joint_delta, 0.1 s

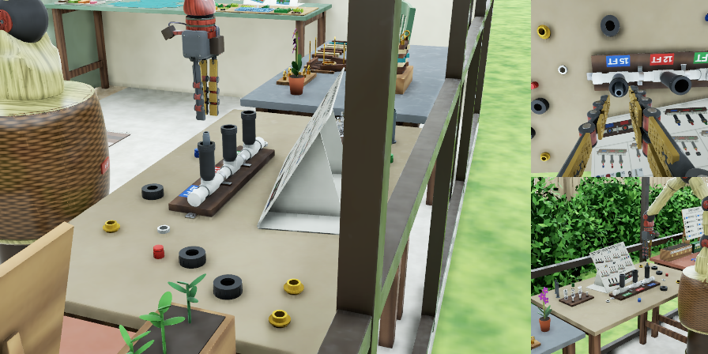R joints 16 4 30 105 0 41 -1, 491 -132 228, 0 1 -100, 27 96 1, 30. Torso joints 274. Base. Camera 742 -1496 633, -8 92 -38, 100 8 -1

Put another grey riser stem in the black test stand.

R499501500499499500502500 B505516500
